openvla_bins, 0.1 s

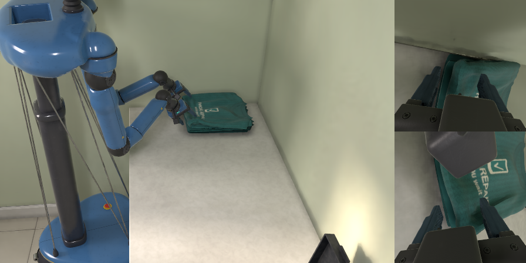R -48 -68 2118, 49 40 78, 82 -53 -24, 68. L -74 -178 2265, 49 40 78, 81 -53 -24, 68. Base. Camera 2049, 4 -81 -58

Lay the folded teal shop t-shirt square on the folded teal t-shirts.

126 128 128 128 128 128 195 125 128 128 128 128 128 194 128 128 128
